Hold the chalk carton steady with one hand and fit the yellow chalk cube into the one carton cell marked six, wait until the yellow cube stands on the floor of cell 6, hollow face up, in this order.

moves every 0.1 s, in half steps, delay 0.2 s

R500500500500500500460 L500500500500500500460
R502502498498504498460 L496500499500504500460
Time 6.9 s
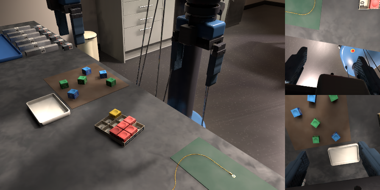C533 R448557411500600500564500423094e470512487 L531565368500600500436500577094e551530441

R507504495497510496460 L488498498500510502460
R511508491495518491500 L478498499502518502460
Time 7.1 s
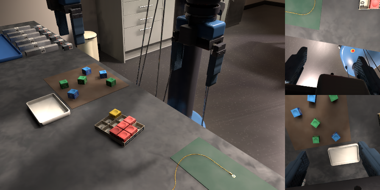C533 R448557411501600500564499423094e470512487 L530565368500600500436500577087e551530441

R514512488494526487500 L470500498501526504467
R516514484492530483460 L464500497501530504500
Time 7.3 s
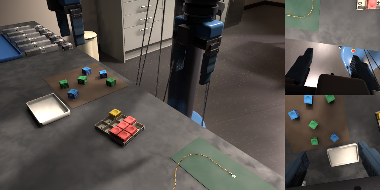C533 R449558410504600498558496419080e470512487 L528565368499600500442499581058e550530440

R518514482492530481460 L460498497501532504500
R518512482494532481463 L460498499501534506500
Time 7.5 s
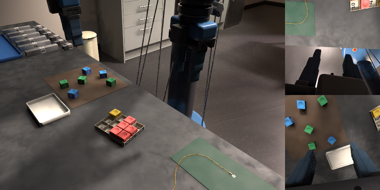C533 R451560408509599494548491413051e469512487 L524565367498600501451498587040e549529439

R518508484496532483500 L460498499499534506500
R516506484496530483500 L460496499499532506500
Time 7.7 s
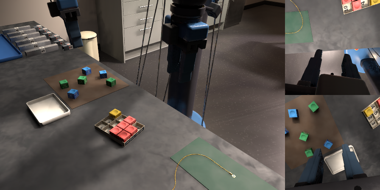C533 R453561406516598491536486408022e469512487 L520565367496600502463496593040e548529438

R516508484496530481500 L460496501501532506500
R516506484497532479500 L459498503501532506500
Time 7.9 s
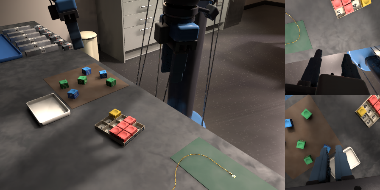C533 R455562405520597487524483405014e468512487 L515564367494600502475496597040e547529436

R516504484497532479500 L459498505499532506500
R516504486499530480500 L459496505499534506500
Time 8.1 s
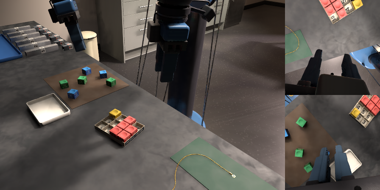C533 R457563403526595484511480403014e468512488 L511564367492600504487495599040e546528435

R516502484501530480500 L459496507501534506500
R514500482501530480500 L459496507501532506500
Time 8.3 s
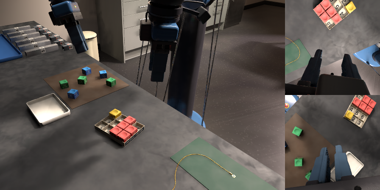C533 R458564401531593480498479402014e467512488 L506564368491599505501495600040e544528434

R514500484501530480500 L457496508499532506500
R514498484501530480500 L458496511499532508500
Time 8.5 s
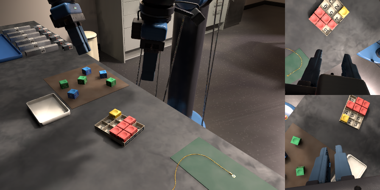C533 R460564399536590476485481403014e467512488 L501563368489599506513495599040e543527433

R514498484503530478500 L458496511499534508500
R514498484503528478500 L456494512499534506500
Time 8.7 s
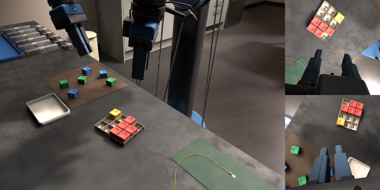C533 R462564397540587472472483405014e467512488 L497563369488599507526496597040e541527432

R514496482503528478500 L454494514501532506500
R515496480503528478500 L456496516501530508500
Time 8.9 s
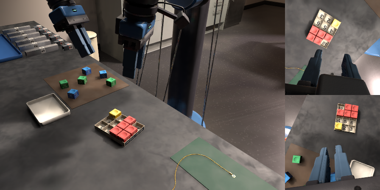C533 R463563395544584469461487409014e466512488 L492563371486599509538497592040e539526431

R515496480505526478500 L457496519499530508500
R517496480504522482500 L461494519499524506500
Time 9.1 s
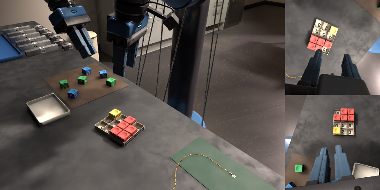C533 R465563393547581465450492414014e466512488 L487562372485598511549498587040e538525431

R518496482502516486500 L469496518499516504500
R514496488501508492500 L480498512500510502500
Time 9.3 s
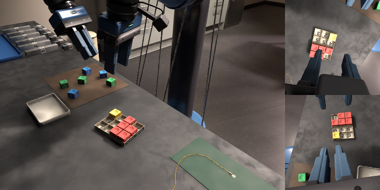C533 R467563391550578463442497418014e466511487 L482562374484598512557499582040e536525430

R505498495
hold
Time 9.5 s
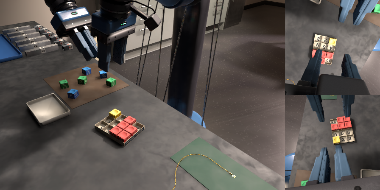C533 R468562389551577461440500420014e466511487 L480562376484598513561500579040e535525431

hold
L500500502
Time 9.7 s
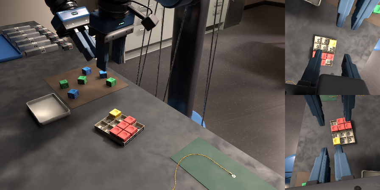C533 R468562389551577461440500420014e466511486 L480562376484598513561500579040e535525430

R500504500 L500504502
R502514500e502516502 L500514500e500516500
R502528500e502534502 L502528500e500532500
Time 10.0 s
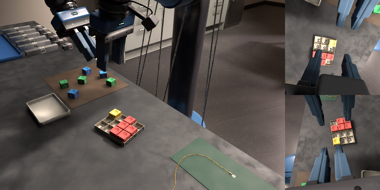C533 R468563389551577461440500420014e466511486 L480562376484598513561500579040e535525431

R500542502e500544502 L502540500e500542500
R498550500e500542500 L500550500e502544502
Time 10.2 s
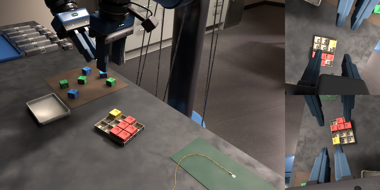C533 R468565389551577461440500420014e466514487 L480564376484598513561500579040e535528431

R500554500e500542500 L500554500e502544502
R500546500e500542500 L500546500e500542502
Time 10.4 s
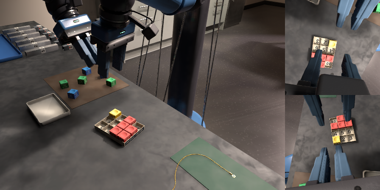C533 R468570389551577461440500420014e466519486 L480569376484598513561500579040e535533431

R500540500e500542500 L500540500e500542500
R500538500e500542502 L500538502e500542500
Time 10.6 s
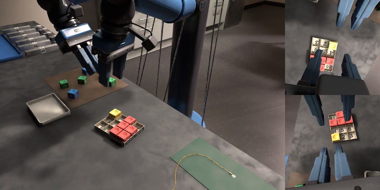C533 R468576389551577461440500420014e466523486 L480575376484598513561500579040e535538431

R500540500e500542502 L500540502e500542500
R500542500e500542502 L500542500e500542500
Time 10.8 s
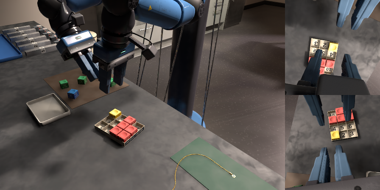C533 R468581389551577461440500420014e466528486 L480580376484598513561500579040e535543431

R500542500e500542502 L500542500e500542500
R500536500e500544502 L500536500e500542500
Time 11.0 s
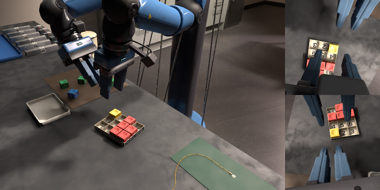C533 R468585389551577461440500420014e466533486 L480584376484598513561500579040e535547431

R500526500e502544502 L500526500e498540498
R500514502e502526502 L500512500e498524498
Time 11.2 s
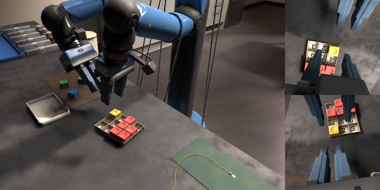C533 R468590389551577461440500420014e466537486 L480589376484598513561500579040e535552431

hold
hold
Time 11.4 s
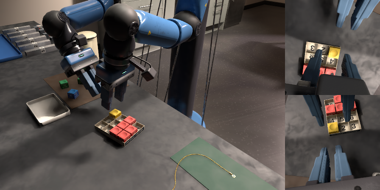C533 R468592389551577461440500420014e466541487 L480591376484598513561500579040e535555430

hold
hold
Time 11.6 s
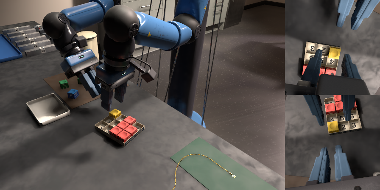C533 R468592389551577461440500420014e466541487 L480591376484598513561500579040e535555430

L501512504
L503524506
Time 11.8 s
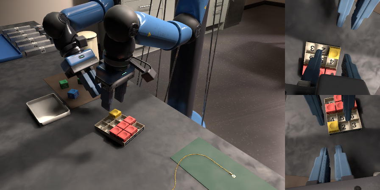C533 R468592389551577461440500420014e466541487 L480591376484598513561500579040e535555430

L503530506
L501532506
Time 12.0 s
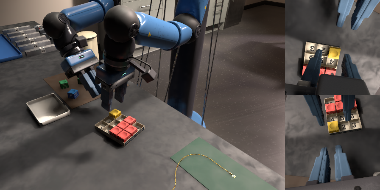C533 R468592389551577461440500420014e466541487 L480593376484598513561500579040e536555432

L499528504
L500522500
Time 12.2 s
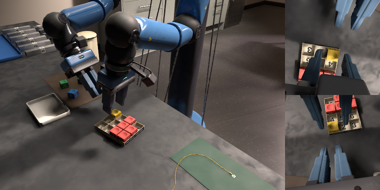C533 R468592389551577461440500420014e466541487 L480597377484598513561500579040e536556433

hold
L502502500
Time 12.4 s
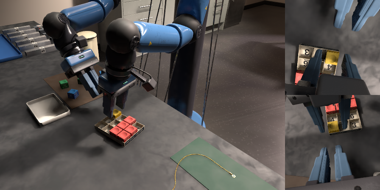C533 R468592389551577461440500420014e466541487 L480600377484598513561500579040e537556433

R502500500 L502500502500500500494
hold
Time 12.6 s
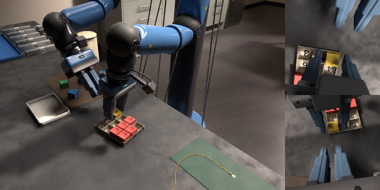C533 R468592389551577461440500420014e466541487 L480600377484598513561500579040e537556433

L500500500
hold
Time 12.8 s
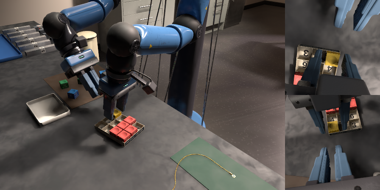C533 R468592389551577461440500420014e466541487 L480600377484598513561500579040e537556433

L500500500500500500494
hold
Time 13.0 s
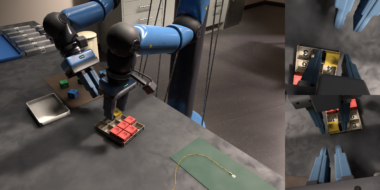C533 R468592389551577461440500420014e466541487 L480600377484598513561500579034e537556433

L500498500500500500494
hold
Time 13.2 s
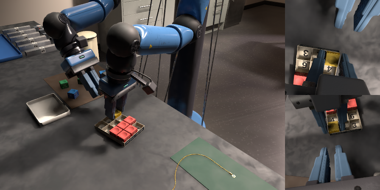C533 R468593389551577461440500420014e466541487 L480601377484598513561500579030e537556433

L500500500500500500494
hold
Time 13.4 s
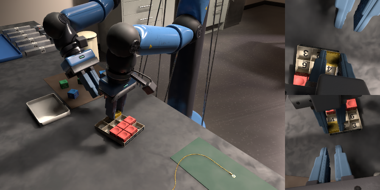C533 R468593389551577461440500420014e466541487 L480600377484598513561500579025e537556433

hold
hold
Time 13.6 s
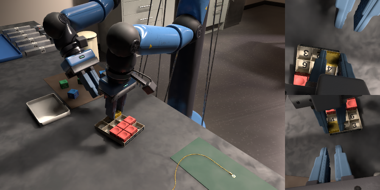C533 R468593389551577461440500420014e466541487 L480601377484598513561500579024e537556433

L500486500
L500474500
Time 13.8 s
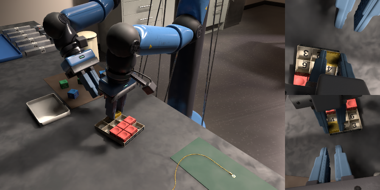C533 R468593389551577461440500420014e466541487 L480601377484598513561500579024e537556433

L498470498
R502500498 L497470490502500500500
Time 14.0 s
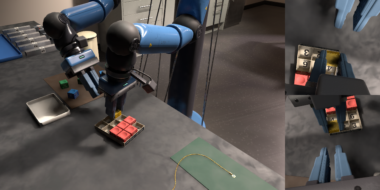C533 R468593389551577461440500420014e466541487 L480598377484598513561500579024e536556433

R513502490 L496480471508500501500
R529504480 L492492455514500502500
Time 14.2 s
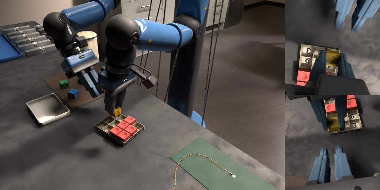C533 R469593389551577461440500420014e466541486 L480595376484598513561499579024e536555431

R544506471 L491498444516500502500
R553506465500502500500 L491502444514500502500
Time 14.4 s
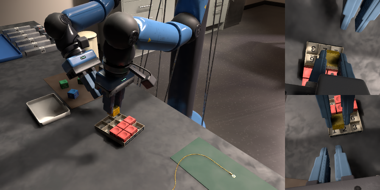C533 R471593387551577461440500420014e467540485 L479594372483597519561495579024e533552425

R555508463 L493508459510500503500
R549510468 L497514475506500503500
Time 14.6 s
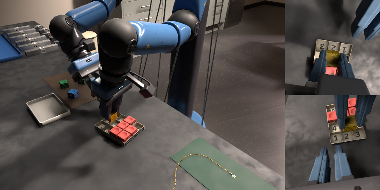C533 R477594383551577461439500421014e469538482 L478594365483595524561491579024e530548418

R531516480 L499510490
R513526492
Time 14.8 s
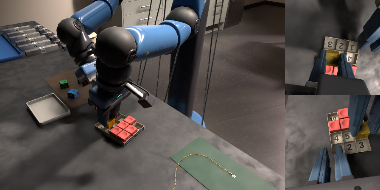C533 R483595379551577461439500421014e471535479 L477596362482594527561489578024e529546415

R502528498
R500524500
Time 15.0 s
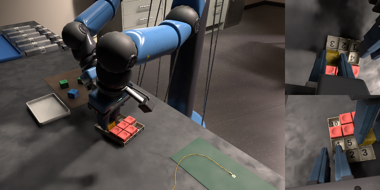C533 R485598378551577461439500421014e472533477 L477596362481594527561490578024e529546414

R500516502
hold
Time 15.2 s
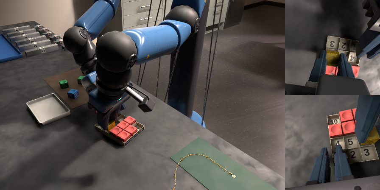C533 R484601378551577461439500421014e472532475 L477596362481595527561490578024e529546415

hold
R500498500500500500495
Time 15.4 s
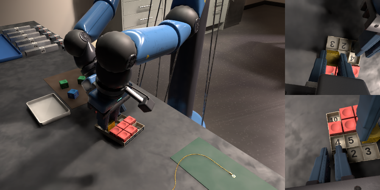C533 R484602378551577461439500421014e471532475 L477596362481595527561490578024e529546415

hold
hold
hold
